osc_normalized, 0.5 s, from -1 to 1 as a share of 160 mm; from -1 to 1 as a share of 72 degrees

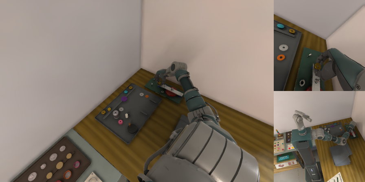R 437 -638 57, 1 -1 -100, 97 -24 1, 20, tips 14 29 124, 24 63 126, 6 64 125, -10 41 60, -21 39 55. Base. Head -46 48. Camera 107 -63 683, 47 -48 -75, -72 -70 0

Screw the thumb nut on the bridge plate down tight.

[-0.002, -0.001, 0.001, 0.009, 0.002, -0.750, 0.91, 0.000, 0.000, 0.000, 0.000, 0.000, 0.000, 0.000, 0.000, 0.000, 0.000, 0.006, -0.008, -0.005, 0.012, -0.013, 0.000, 0.000, 0.000, 0.000, 0.000]
